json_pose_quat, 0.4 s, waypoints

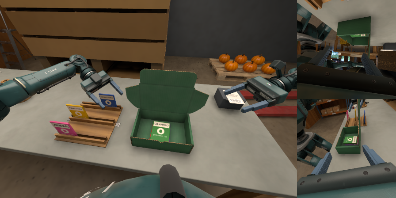R 481 -264 202, -25 89 -39, 96 26 -1, 88. L 455 223 167, -38 -76 -52, 86 -50 10, 89. Base. Head 9 41. Camera 112 13 490, 74 11 -66, 15 -99 0
{"right": {"position": [0.481, -0.264, 0.202], "rotation": [0.442, -0.507, -0.660, -0.333], "gripper": 0.088}, "left": {"position": [0.455, 0.223, 0.167], "rotation": [0.281, 0.768, 0.416, -0.398], "gripper": 0.089}, "base": [0.000, 0.000, 0.000], "head": [0.151, 0.720]}

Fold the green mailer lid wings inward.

{"right": {"position": [0.516, -0.212, 0.147], "rotation": [0.458, -0.470, -0.682, -0.322]}, "left": {"position": [0.514, 0.203, 0.143], "rotation": [0.322, 0.680, 0.476, -0.456]}, "head": [0.150, 0.718]}
